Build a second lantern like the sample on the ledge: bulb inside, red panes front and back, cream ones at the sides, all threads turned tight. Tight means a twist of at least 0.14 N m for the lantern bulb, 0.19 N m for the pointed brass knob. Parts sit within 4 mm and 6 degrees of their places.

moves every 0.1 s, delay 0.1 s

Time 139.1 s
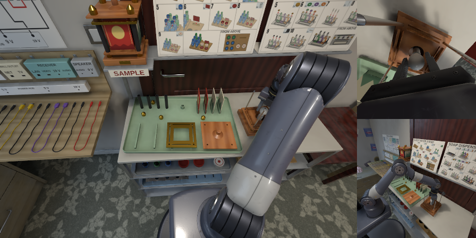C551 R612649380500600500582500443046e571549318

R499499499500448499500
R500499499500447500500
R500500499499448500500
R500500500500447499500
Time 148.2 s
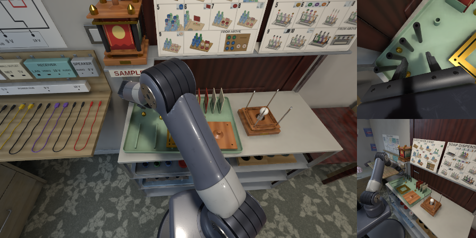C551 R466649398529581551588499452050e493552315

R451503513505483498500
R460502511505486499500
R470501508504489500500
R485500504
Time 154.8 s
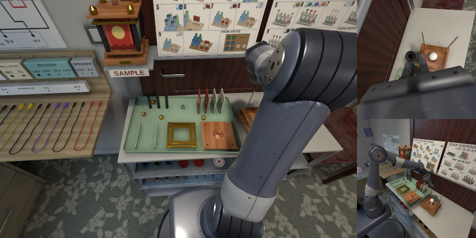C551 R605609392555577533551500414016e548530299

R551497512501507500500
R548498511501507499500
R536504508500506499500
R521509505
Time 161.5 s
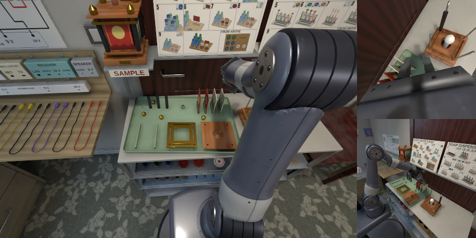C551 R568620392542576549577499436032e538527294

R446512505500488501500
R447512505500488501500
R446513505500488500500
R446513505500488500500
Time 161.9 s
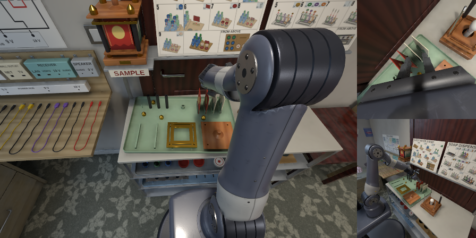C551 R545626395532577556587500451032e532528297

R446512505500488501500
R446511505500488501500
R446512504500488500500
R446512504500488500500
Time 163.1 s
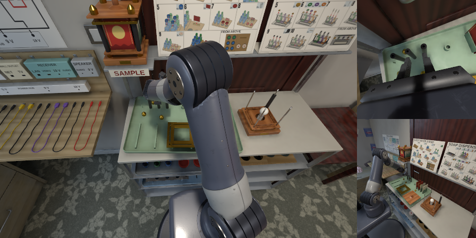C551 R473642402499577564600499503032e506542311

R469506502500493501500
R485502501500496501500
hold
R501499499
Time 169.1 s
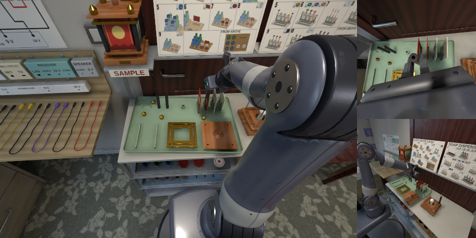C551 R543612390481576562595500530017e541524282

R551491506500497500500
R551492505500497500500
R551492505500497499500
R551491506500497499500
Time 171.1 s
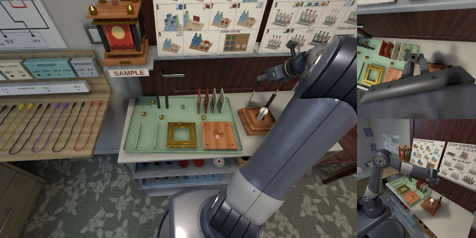C551 R595606395473576560591500541017e562532297

R498507499499500499500
R499508500
R500506500
R500504499
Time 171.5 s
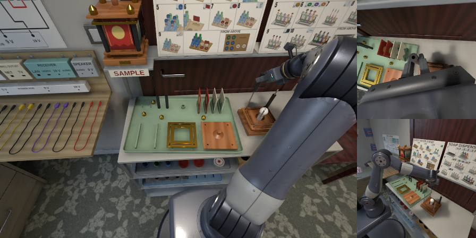C551 R595609395473576559591500541017e563533298

hold
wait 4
R499499499
hold
R499499499
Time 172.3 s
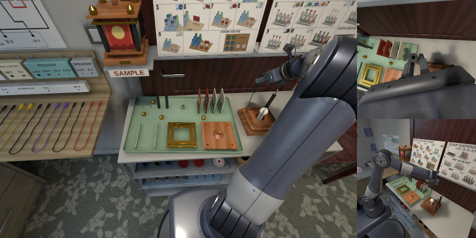C551 R595609395474576559591499541017e562533298

hold
hold
R500511499
R500522499
R500529499
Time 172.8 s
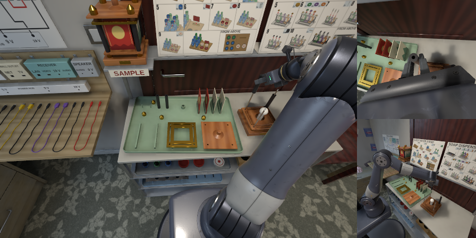C551 R594614395474576559591499541017e563533299

R500531499
R500532499
R501532499
R501531499500500500500
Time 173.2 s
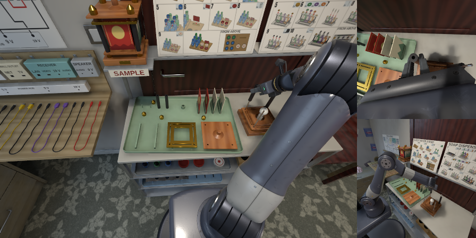C551 R595628395473577559591500542016e567537304

R500530499
R500526499
R500520499
R500515499
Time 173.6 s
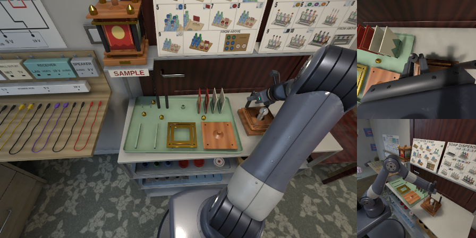C551 R595639395473576559591500542016e570541308

R500510499
R500505499
hold
hold
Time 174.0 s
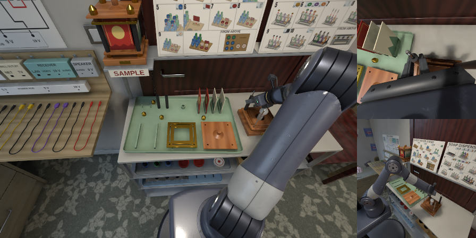C551 R595642395473576559591500542016e571542310

R500499499500500500511
hold
hold
hold
hold
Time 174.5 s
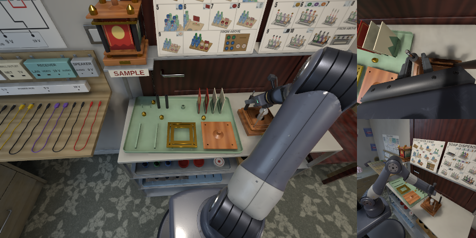C551 R595642395473577559591500542027e571542310

hold
R503490492500500500504
R507480484
R509473480
R505474480499499500500
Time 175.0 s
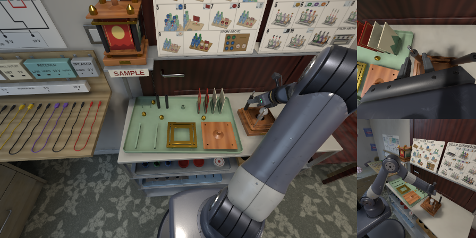C551 R597635390473576559591500541031e570538304

R484483485496497498500
R461492492492494496500
R448497497490492494500
R446498498490492494500
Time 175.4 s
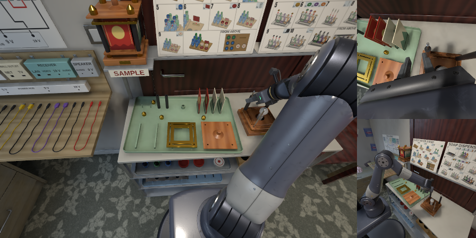C551 R584630386474583549587499548031e561533300

R446498497490492494500
R447498497490492494500
R447498497490492494500
R446498497490492493500
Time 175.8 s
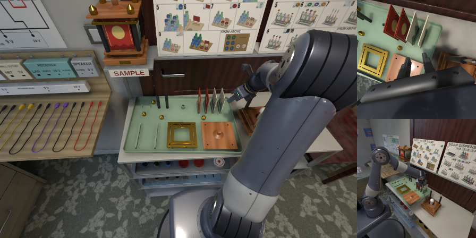C551 R561630385477592532581500558031e550530299

R447497498491492493500
R448498499492492494500
R448502506497492498500
R448506513502492502500
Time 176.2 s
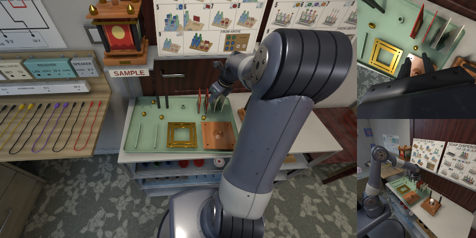C551 R538630386482596520574500568031e541530301

R447507517505493505500
R448508518505493506500
R448508518505492507500
R448508518506492507500
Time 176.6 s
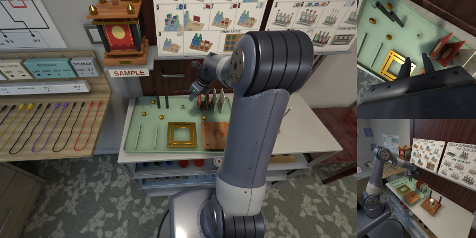C551 R515633394473593524566500576031e534534308

R448509517506493507500
R448508518505493508500
R448508518505493508500
R451507517505493507500
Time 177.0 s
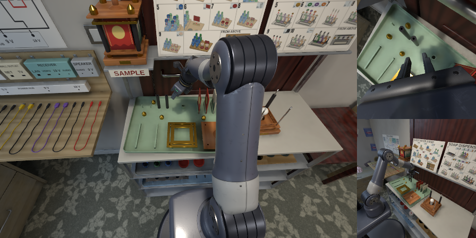C551 R492637402461588527557500582031e527539316

R459506514504494506500
R470504511503496505500
R485501506502498503500
hold
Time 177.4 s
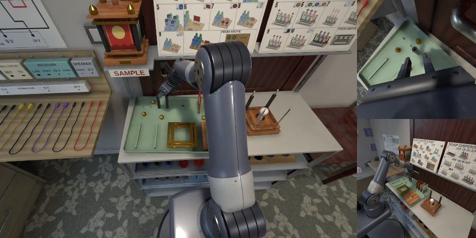C551 R479640407454584527552500586031e522544321

R501499499
hold
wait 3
R502499500
hold
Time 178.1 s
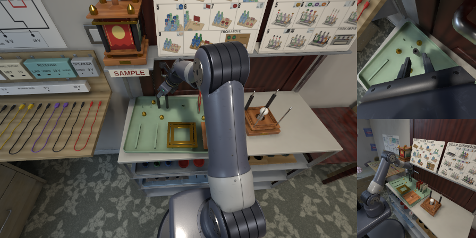C551 R479640407454584528552500586031e523544321

hold
hold
R497507501
R492515504
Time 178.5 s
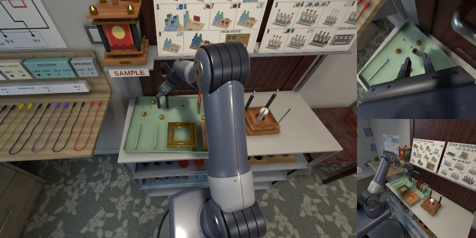C551 R478641407454584528552500586031e522545322

R490518505
R490517506501500500500
R492514504
R495510502
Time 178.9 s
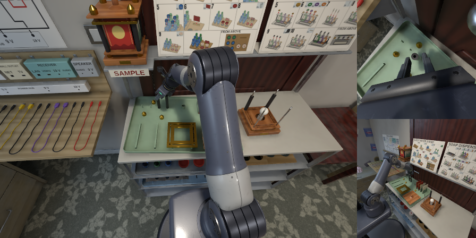C551 R474649410454584528551500586031e519550327

R498504501
hold
hold
R501499499
R501499499500500500468
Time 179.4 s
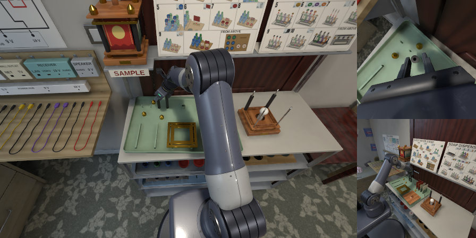C551 R473650410454584528552500586031e519551327

hold
hold
hold
hold
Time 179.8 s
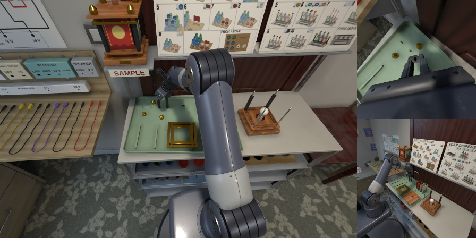C551 R473650410454584528552500586016e519551327

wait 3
R501491500
R501483500
R501480499
R501481498
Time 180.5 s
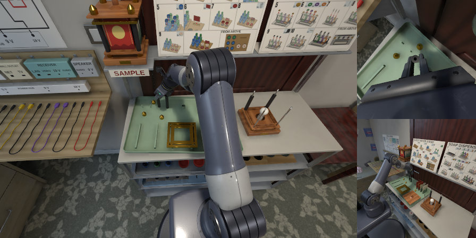C551 R473646410454584528551500586016e519549326

R502480490
R504479482
R518480480
R533482482
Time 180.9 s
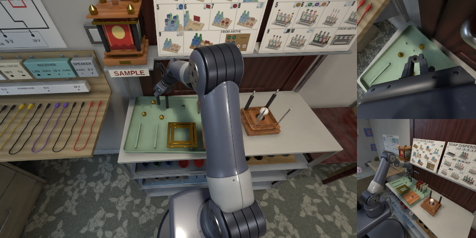C551 R475637405454584528552499586016e522542318

R545485485
R550486486500501500500
R552487487
R551487487
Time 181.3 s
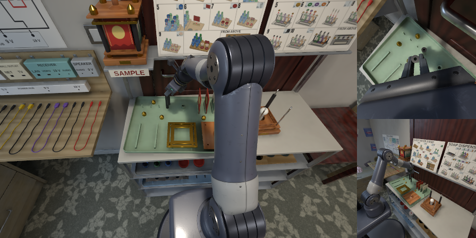C551 R494631399454584529552499585016e531535310

R551488488
R551488488499501500500
R552487488
R552487488500501500500
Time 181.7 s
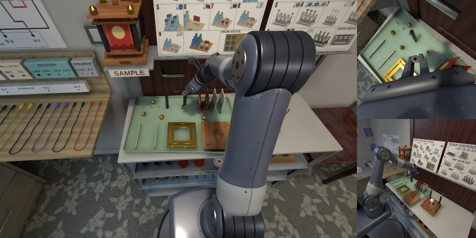C551 R516626394454584529553500585016e540531304

R551488488
R551487488
R551487488500501499500
R551488488
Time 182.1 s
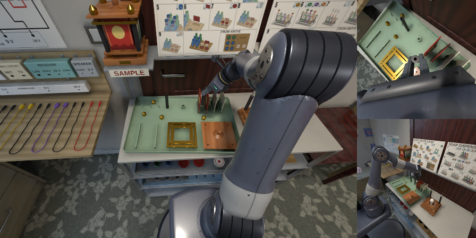C551 R538620388454584530554500584016e547529299

R551488488
R551488488499501500500
R551487488
R551488488500501500500
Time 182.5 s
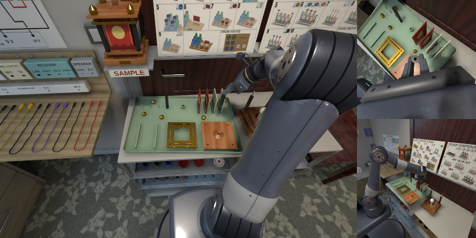C551 R560615383454584530555500583016e554530296

R552488488
R551487488
R551487488500501500500
R550488488
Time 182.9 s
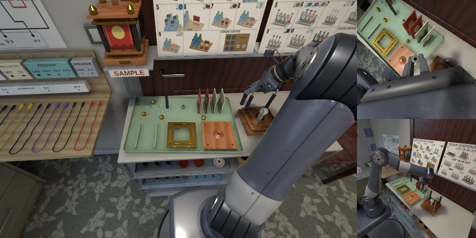C551 R582609378454584531556500583016e562532296

R551488488
R550488488500501499500
R550488488
R550487488500501500500
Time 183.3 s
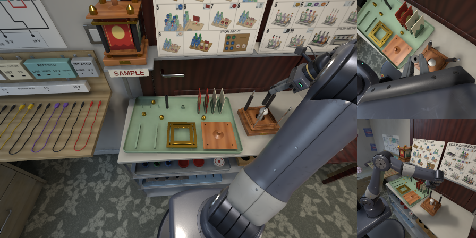C551 R604604372455584531557500582016e572536297

R550487489
R546490489
R532498492
R516506496500501500500
